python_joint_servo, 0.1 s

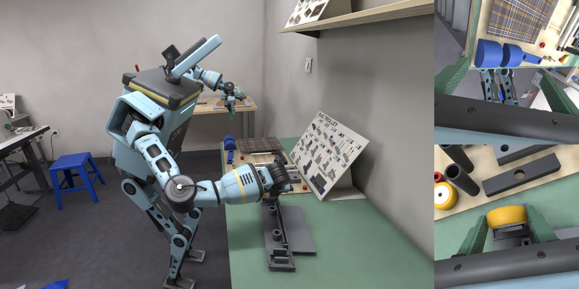R joints 77 38 -52 79 96 -82 110, 550 -177 846, -10 63 -77, 99 16 0, 59. L joints 70 122 -70 117 -37 58 -4, 275 481 958, 20 -55 -81, 29 -76 58, 110. Torso joints 418. Base. Camera 561 -952 1403, -25 88 -40, 97 25 -7
right.servo_j([1.352, 0.655, -0.900, 1.372, 1.670, -1.426, 1.912])
right.gripper.move(0.059)
left.servo_j([1.219, 2.126, -1.225, 2.046, -0.643, 1.012, -0.071])
left.gripper.move(0.110)
torso.move(0.418)
base.move(0.000, 0.000, 0.000)

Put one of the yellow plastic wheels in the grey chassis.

right.servo_j([1.327, 0.645, -0.903, 1.347, 1.656, -1.404, 1.884])
right.gripper.move(0.049)
